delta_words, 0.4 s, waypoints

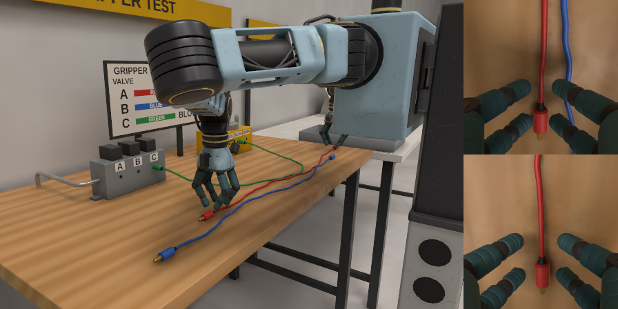R 426 306 1416, 0 100 -1, -81 0 59, 29, tips 19 -23 131, 19 23 131, -19 23 131, -19 -23 131. L -36 307 767, 0 100 0, 82 0 -57, 18, tips 19 17 130, 19 -16 130, -19 -16 130, -19 16 130. Base. Camera 342, 0 25 97, 100 0 0

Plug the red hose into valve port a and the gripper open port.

R right 7 down 20 away 9 tipaway 0 close 13t500507500i500493500m500492500r500508500 L left 6 down 19 near 9 tipaway 0 close 8t500495501i500504501m500502501r500498501 B500500500
